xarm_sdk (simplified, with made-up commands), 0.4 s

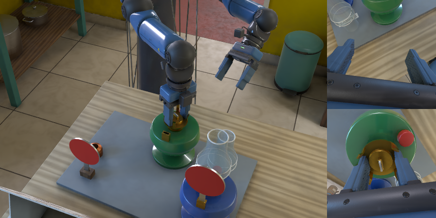R 629 -149 172, 0 0 -100, -32 95 0, 47. L 523 64 185, 40 -63 -66, -91 -27 -30, 94. Base. Camera 1480 -464 1040, -70 22 -68, 28 96 3
right.set_servo_cartesian([629.0, -149.4, 172.4, -180.0, -0.1, -161.2])
right.set_gripper_position(422)
left.set_servo_cartesian([523.4, 64.4, 184.8, -155.6, -43.2, -90.8])
left.set_gripper_position(850)
base.move(0.0, 0.0, 0.0)

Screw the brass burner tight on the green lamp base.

right.set_servo_cartesian([628.7, -150.0, 172.1, -179.9, -0.1, -161.3])
right.set_gripper_position(285)
left.set_servo_cartesian([523.7, 64.2, 184.6, -155.6, -43.2, -90.8])
